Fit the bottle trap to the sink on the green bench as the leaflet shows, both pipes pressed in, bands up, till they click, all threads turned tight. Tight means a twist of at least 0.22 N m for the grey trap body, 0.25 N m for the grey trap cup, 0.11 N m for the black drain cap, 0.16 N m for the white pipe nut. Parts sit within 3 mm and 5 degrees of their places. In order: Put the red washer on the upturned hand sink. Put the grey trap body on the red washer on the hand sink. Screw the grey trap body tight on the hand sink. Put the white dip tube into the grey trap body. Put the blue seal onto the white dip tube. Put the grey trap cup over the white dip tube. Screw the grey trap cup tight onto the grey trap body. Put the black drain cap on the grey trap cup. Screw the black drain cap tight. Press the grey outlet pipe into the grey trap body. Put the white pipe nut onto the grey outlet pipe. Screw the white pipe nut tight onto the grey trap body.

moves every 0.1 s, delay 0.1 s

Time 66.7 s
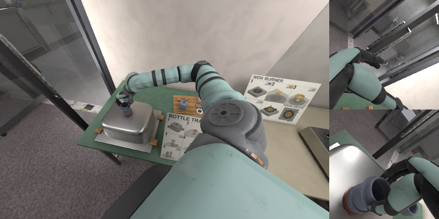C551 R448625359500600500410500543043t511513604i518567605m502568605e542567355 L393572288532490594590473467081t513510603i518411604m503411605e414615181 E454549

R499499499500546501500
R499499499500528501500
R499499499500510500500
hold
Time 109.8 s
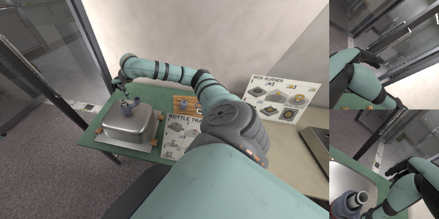C551 R449598360494600500409495541047t513499603i512581604m505536563e547571354 L393572288532490594590473467081t513510603i518411604m503411605e415615181 E454549

R520474518506475508500t500506500i500495501m500500499
R523478521508474507500t500501498i500500498
R524483522511474505500t500503500i500497500e517500496
R526485522513475503500t501507500i501493500m500500498e514502496
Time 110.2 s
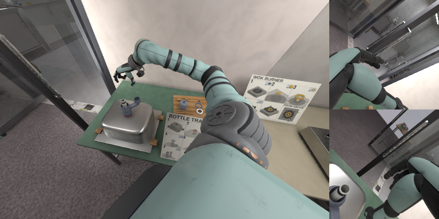C551 R458588369483598506402483503041t513503601i513576602m505536562e557569352 L393572288532490594590473467081t513510603i518411604m503411605e414614181 E454549

R527488521514475500500t499498499i500501499m500500501
R528490521516476498500m500500501
R530492520517478496500i500505498
R532494519518479493500t501498499
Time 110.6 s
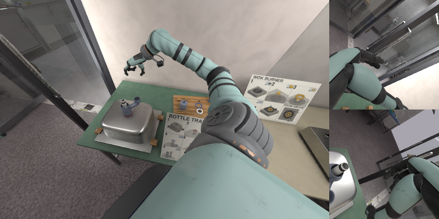C551 R469583379477595520408486464041t512502600i513576601m505536562e562568351 L393572288532490594590473467081t513510603i518411604m503411605e414615181 E454549

R533496519518480489500t500499500
R533497518518481486500t499500500
R534499517517482483500t500499500
R535501516515483480500t501500500
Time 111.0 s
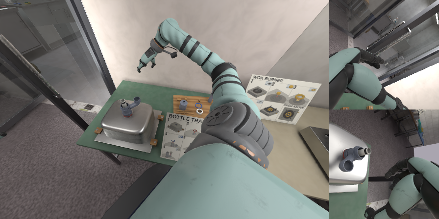C551 R484582388483591539423512437043t512501600i513577601m505536562e565562351 L393572288532490594590473467081t513510603i518411604m503411605e414615181 E454549

R536502515512484478500
R536503514509486476500
R536505513506486475500
R536507512503486474500
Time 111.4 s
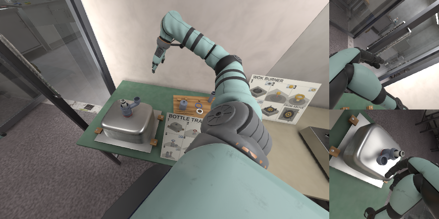C551 R500584396500586551449544426043t513501600i513577601m505536562e565555352 L393572288532490594590473467081t513510603i518411604m503411605e414615181 E454549

R537509511500487473500
R536510510497487474500
R536511509494485475500
R535513507492484476500
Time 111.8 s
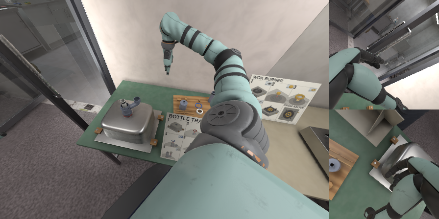C551 R516589401520584551485554417043t513501600i513577601m505536562e561551353 L393572288532490594590473467081t513510603i518411604m503411605e414615181 E454549

R535514505490484477500e490490503
R536516505489483479500e493489502
R537518503488482481500e496493501
R537521502487481483500e498500501
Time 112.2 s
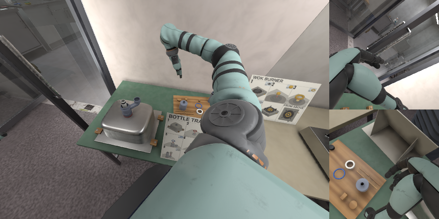C551 R532596403534583544523538410043t513501600i513577601m505536562e559548354 L393572288532490594590473467081t513510603i518411604m503411605e414615181 E454549

R537523501487479486500e504503499
R538528500488477488500e511511497
R538531498489476490500e518517494
R538536496491476492500e522518492
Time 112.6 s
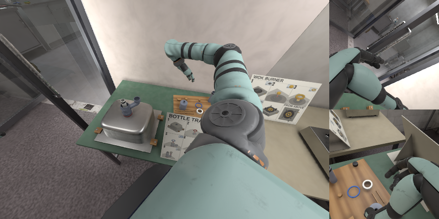C551 R549608404537584540557513419043t513501600i513577601m505536562e564552352 L393572287532490594590473467081t513510603i518411604m503411605e414614181 E454549

R536539495493476494500
R533540494495476496500
R530542494498477498500
R527544494500479499500
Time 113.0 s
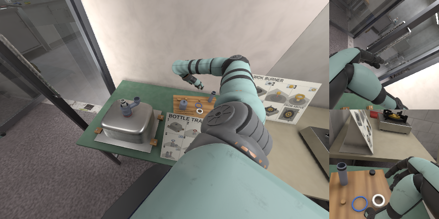C551 R564626403529585543582500443043t513501600i513578601m505536562e575558347 L393571287532490594590473467081t513510603i518411604m503411605e414614181 E454549

R524546493502480499500
R521548493503481499500
R518547494503482500500
R514546494503484500500
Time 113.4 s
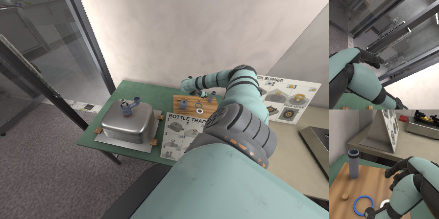C551 R574648401517584552595499470043t513501600i513578601m505536563e580566343 L393571288532490594590473467081t513510603i518411604m503411605e414614181 E454549

R510540495503487500500
R505532496503490501500
R502520498502494501500
hold
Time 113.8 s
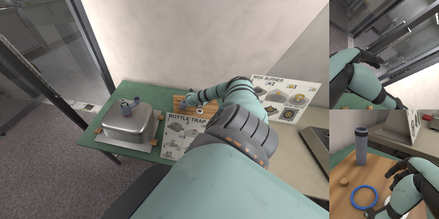C551 R577665400507582556599500488043t513501600i513578601m505536563e580575341 L393571288532490594590473467081t513510603i518411604m503411605e414614181 E454549

hold
hold
hold
hold
R505508506
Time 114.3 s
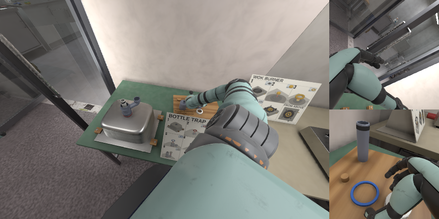C551 R577665400506582557599500489043t513501600i513578601m505536563e580575341 L393572288532490594590473467081t513510603i518411604m503411605e414614181 E454549

R509517512
R508517513
R506514511
R503512509
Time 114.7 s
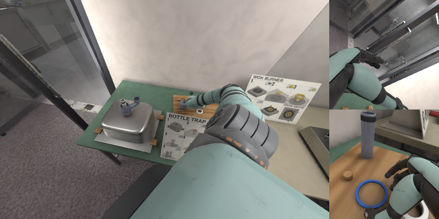C551 R581673406506582557599500488043t513501600i513578601m505536563e575583340 L393572288532490594590473467081t513510603i518411604m503411605e414614181 E454549

R502510507
R501505503
hold
Rt498500500
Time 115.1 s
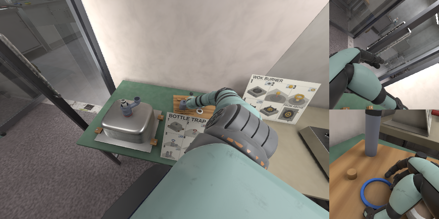C551 R581676408507582557599500488043t515501600i514578600m505536563e573587341 L393572288532490594590473467081t513510603i518411604m503411605e414615182 E454549

R500503501500500500500t497500500i499500500
Ri498500501
Rt496500500
Rt497502498i499497497
R500504500t498505494i499494494
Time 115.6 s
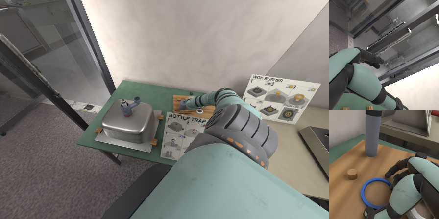C551 R581675408507582557599499488043t514501600i513578601m505536563e573587341 L393572288532490594590473467081t513510603i518411604m503411605e414615182 E454549

R500505500i500494494
R501505500t498505495i500495494
R500504499i500496498
R500504498t498505502i500494501m500500499
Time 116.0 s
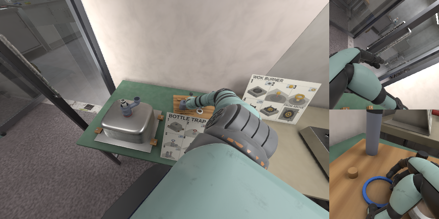C551 R581677408507582557599500488037t515506593i513573593m505536562e572588340 L393572288532490594590473467081t513510603i518411604m503411605e414614181 E454549

R500504499m500500498
R500504499t497507499i500493498
Rm500500498
hold
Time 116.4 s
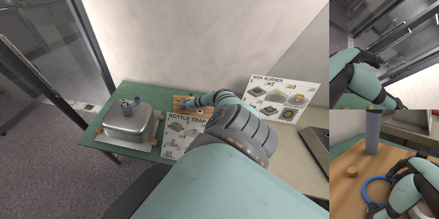C551 R581677409507582557599500489035t516506593i514571593m505536561e572588341 L393572288532490594590473467081t513510603i518411604m503411605e414615182 E454549

hold
R500499499
R500495499t496505500i500494500m500500499
R501493499
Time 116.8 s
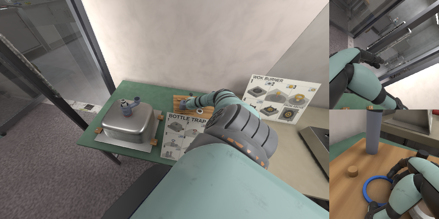C551 R581677408507582557599500489034t514507592i513571591m505536560e572587340 L393572288532490594590473467081t513510603i518411604m503411605e414615181 E454549

R501490499t499505500i500494500
R500489499t500506499i500493499m500500499
R499488499t501507499i501492499
R499486498t501508499m500500498
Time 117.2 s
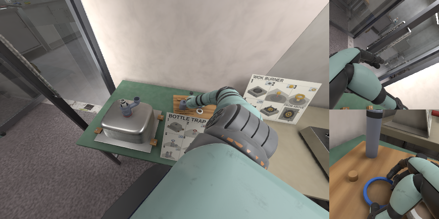C551 R581674408507582557599500488034t513507593i513571592m505537558e574584340 L393571288532490594590473467081t513510603i518411604m503411605e414614181 E454549

R501483499t501509499i501491498
R501480499
R500478499t501510499i501490498m500500499
R500485499t500511498i501489498
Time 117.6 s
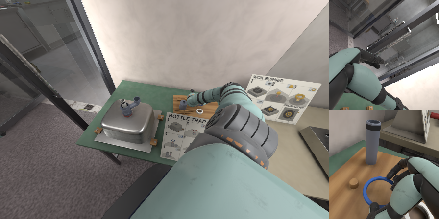C551 R581666408507582557599500488034t513507593i513571592m505537557e578577341 L393571288532490594590473467081t513510603i518411604m503411605e414614181 E454549

hold
Rt500513498i501488497m500501498
hold
R500497499t500514498i502486497
R499489499500499500500
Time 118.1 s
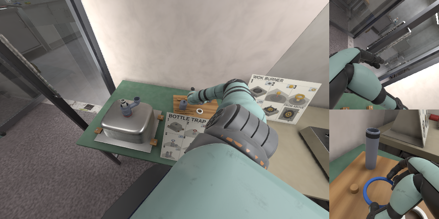C551 R581664408507582557599500488034t514507593i512571592m505537555e579576341 L393572288532490594590473467081t513510603i518411604m503411605e414614181 E454549

R497481499500498500500t500515497i502485496m500500499
R493474500500496500500
R489468501501495500500
R483463502500493500500
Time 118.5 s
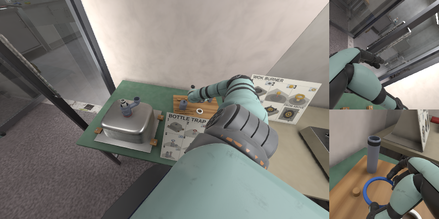C551 R579656408504582557600500493034t514508593i512571592m505538554e582567342 L393571288532490594590473467081t513510603i518411604m503411605e414614181 E454549

R477461503500492500500
R471462504500491500500
R468464504500491500500
R465468503500491500500
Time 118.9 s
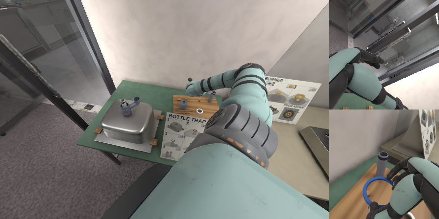C551 R568640410497582558600499505034t514508593i512571592m505537554e583556343 L393572288532490594590473467081t513510603i518411604m503411605e414614181 E454549

R462470502500490501500
R461473500500490501500
R459475498500490500500
R458477497500490500500
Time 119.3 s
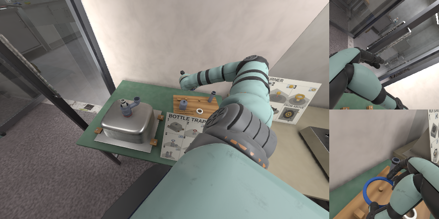C551 R551628411488582556598500520034t514508593i512571592m505537554e581553344 L393572288532490594590473467081t513510603i518411604m503411605e414614181 E454549

R457479496500490500500
R456481494500490500500
R456483492500490500500
R456484491500490501500
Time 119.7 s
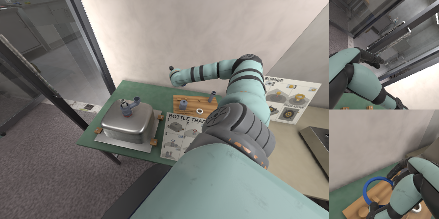C551 R531619409480582554594500535034t514508593i512571592m505537554e576555347 L393572288532490594590473467081t513510603i518411604m503411605e414614181 E454549

R457485489500490501500
R457487487500490500500
R456488485500490500500
R456488483500490501500
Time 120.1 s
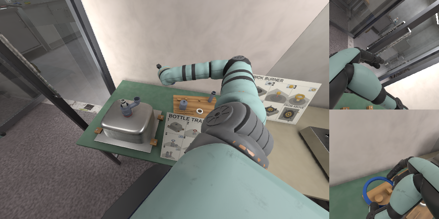C551 R511614404472582550588500548034t514508593i512571592m505537554e569559350 L393572288532490594590473467081t513510603i518411604m503411605e414614181 E454549

R457489481501489501500
R458490480501489500500
R459491478500490500500
R460492476500490501500
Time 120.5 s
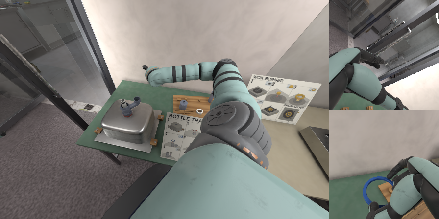C551 R492610396465582545579500562034t514508593i512571592m505537554e560563353 L393572288532490594590473467081t513510603i518411604m503411605e414615181 E454549

R461492474500489501500
R462492473500489500500
R463493472500489500500
R464494470500488500500
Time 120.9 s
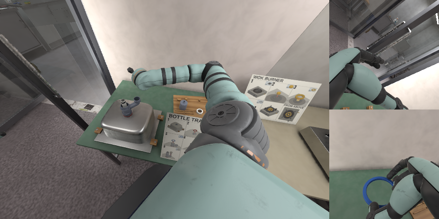C551 R475607385458582539568500573034t514508593i512571592m505537554e549566355 L393572288532490594590473467081t513510603i518411604m503411605e414615181 E454549

R465494468499488500500
R467494467499487501500
R468495466500487501500
R472498467500487500500e479511497
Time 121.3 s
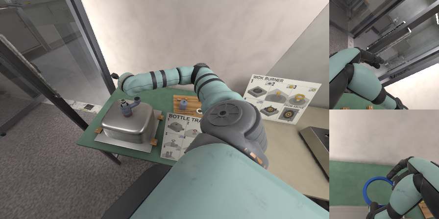C551 R459605371451582530553501585034t514508593i512571592m505537554e538569355 L393572288532490594590473467081t513510603i518411604m503411605e414615181 E454549

R476502469500487500500
R483510477500488500500
R491518487500491501500
R497523494
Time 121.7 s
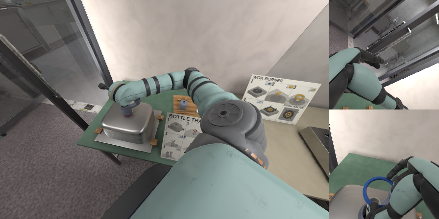C551 R449609359447582521537500593034t514508593i512571592m505537554e533574353 L393572288532490594590473467081t513510603i518411604m503411605e415615181 E454549

R500523498
R502519500
R502514500
R501507499
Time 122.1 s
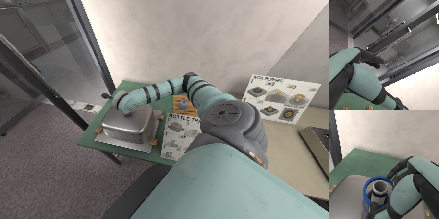C551 R449618358446582520535501594034t514508593i512571592m505537554e534578352 L393572288532490594590473467081t513510603i518411604m503411605e415615181 E454549

hold
R501499499
hold
R500499500e498497501
R499503500500500502500e499496502
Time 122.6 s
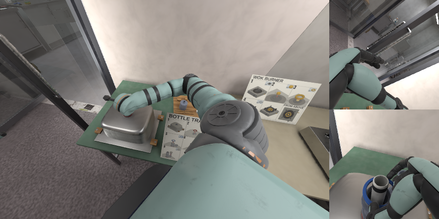C551 R449620358446582519535501594034t514508593i512571592m505537554e533578352 L393572288532490594590473467081t513510603i518411604m503411605e415615181 E454549

R499508501500500503500e500497501
R500509501500500502500e500498501
R501508500e498497501
R501508499e497498501
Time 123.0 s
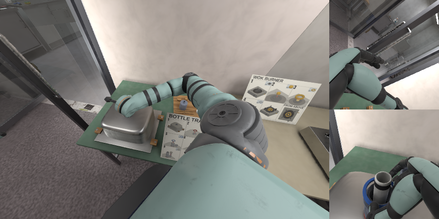C551 R448624359444580520535502594034t514508593i512571592m505537554e533577352 L393572288532490594590473467081t513510603i518411604m503411605e415615181 E454549

R501507499e497498500
R501505499e498499500
hold
hold
